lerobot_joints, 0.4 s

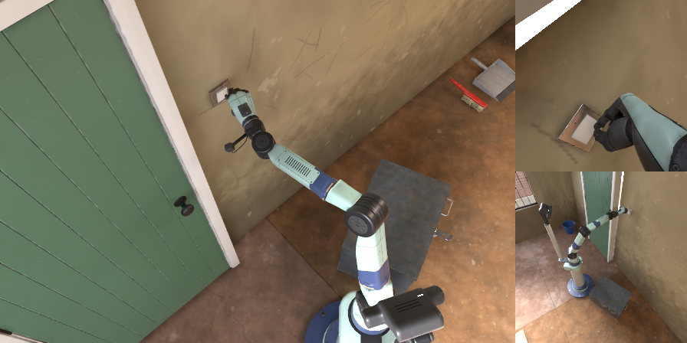R joints -22 31 38 63 58 -23 -79, 602 529 1315, 73 47 -50, 42 27 87, 0, tips 14 37 123, 19 48 125, 6 43 68, -10 41 61, -21 40 55. Camera -341 232 2598, 46 12 -88, 9 -99 -8
{"j1.pos": -22.3, "j2.pos": 30.7, "j3.pos": 38.4, "j4.pos": 62.9, "j5.pos": 58.5, "j6.pos": -23.5, "j7.pos": -78.8, "grip.pos": 0, "thumb_x.pos": 13.9, "thumb_y.pos": 37.4, "thumb_z.pos": 123.2, "index_x.pos": 18.8, "index_y.pos": 48.2, "index_z.pos": 124.7, "middle_x.pos": 6.5, "middle_y.pos": 43.4, "middle_z.pos": 68.1, "ring_x.pos": -10.0, "ring_y.pos": 41.4, "ring_z.pos": 60.7, "little_x.pos": -21.3, "little_y.pos": 40.2, "little_z.pos": 55.0}

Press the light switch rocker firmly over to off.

{"j1.pos": -23.1, "j2.pos": 31.7, "j3.pos": 38.2, "j4.pos": 61.8, "j5.pos": 58.3, "j6.pos": -23.7, "j7.pos": -79.2, "grip.pos": 0, "thumb_x.pos": 14.2, "thumb_y.pos": 41.0, "thumb_z.pos": 122.9, "index_x.pos": 18.8, "index_y.pos": 50.4, "index_z.pos": 124.8, "middle_x.pos": 6.4, "middle_y.pos": 43.4, "middle_z.pos": 68.0, "ring_x.pos": -10.1, "ring_y.pos": 41.1, "ring_z.pos": 60.7, "little_x.pos": -21.0, "little_y.pos": 39.7, "little_z.pos": 55.3}
